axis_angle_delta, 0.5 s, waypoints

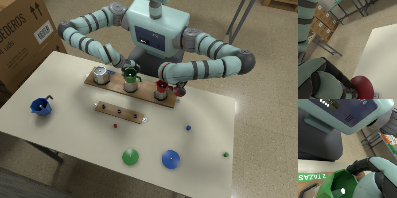R 364 5 118, -1 0 -100, -78 63 1, 60, tips 0 3 104, 22 74 106, 7 78 105. L 353 280 147, 0 0 -100, 95 -31 0, 0, tips 12 -32 105, 13 -48 106, 5 -37 61. Base. Camera 884 355 821, -50 -22 -83, -46 89 4

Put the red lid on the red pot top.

right position: 0.2 0.1 0.0; rotation: 0.02 -0.50 -0.86 1.9; gripper: 4.4; thumb: 2.9 4.0 -0.7; index: -0.6 -2.7 -0.5; middle: -0.5 -1.6 -0.2
left position: -1.4 -8.8 0.3; rotation: 0.00 0.01 -1.00 21.5; thumb: 0.0 -0.4 -0.1; index: 0.0 0.3 -0.1; middle: 0.0 0.0 0.0
base: 0.0 0.0 0.0
